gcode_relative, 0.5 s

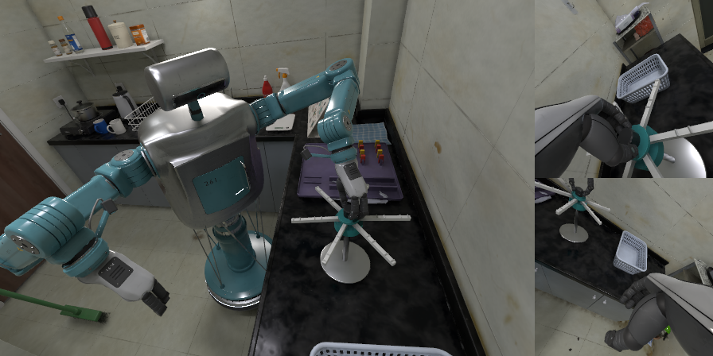R 489 -308 313, -24 -9 -97, 84 47 -26, 52, tips 15 14 124, 21 80 125, 4 80 125. L 558 197 254, 0 0 -100, -97 24 0, 25, tips 14 -27 124, 24 -67 125, 7 -67 125. Base. Camera 856 -187 766, -69 36 -62, 56 82 -14

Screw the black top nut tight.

T1 G91 G1 X0.0 Y0.0 Z0.0 A0.0 B0.0 C0.0 S51.9
T2 G91 G1 X-0.7 Y0.6 Z-0.3 A0.1 B0.2 C38.4 S33.7
T2 M100 (thumb) -1.2 10.0 1.2
T2 M100 (index) 0.3 -7.1 0.2
T2 M100 (middle) 0.0 -7.4 0.4
